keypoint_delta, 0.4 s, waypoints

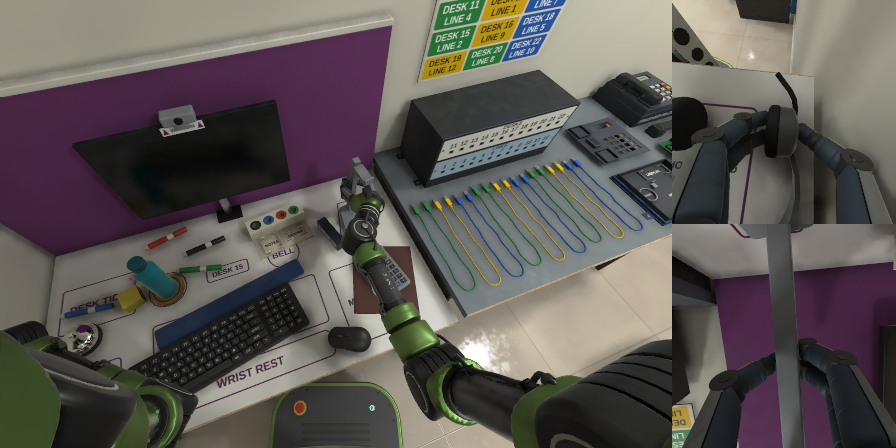R 47 708 609, -34 26 91, -94 0 -35, 0, tips 0 -2 139, 12 4 143, -12 4 142. L -644 813 -24, 21 79 -57, -94 0 -35, 25, tips 0 19 145, 12 -23 146, -12 -23 146. Base. Head 0 57. Camera 1597, 0 84 54, 100 0 0

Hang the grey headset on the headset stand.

R500508499507500502496500498t500488506i500508504m500503504 L500500500514500504487500494t500479491i500519493m500518494 B500500500 E500500
